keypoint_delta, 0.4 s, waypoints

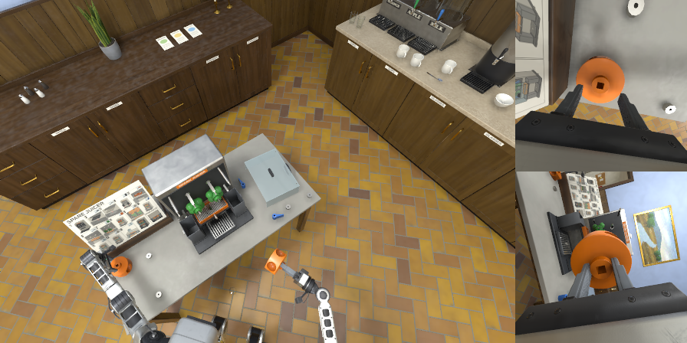R 49 1275 194, -82 0 58, 0 -100 0, 37. L -900 1460 241, 0 100 0, 57 0 -82, 64. Base. Camera 1574, -5 87 49, 100 6 0

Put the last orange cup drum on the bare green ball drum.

R500500500500461500500536500 L500516500499501500499500500 B500500500
